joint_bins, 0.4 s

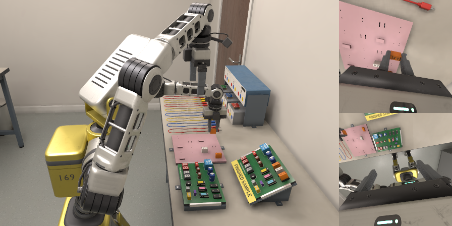R joints 160 -12 -130 48 -8 110 -132, 337 52 476, 0 0 -100, 0 -100 0, 110. L joints 91 55 -95 66 92 -86 -81, 523 420 78, 1 0 -100, 100 -4 1, 28. Torso joints 413. Base. Camera 149 -753 793, 11 88 -46, 99 -12 1

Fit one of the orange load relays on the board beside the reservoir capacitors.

128 128 128 127 128 128 128 255 135 125 123 185 128 128 189 0 128 128 128 128
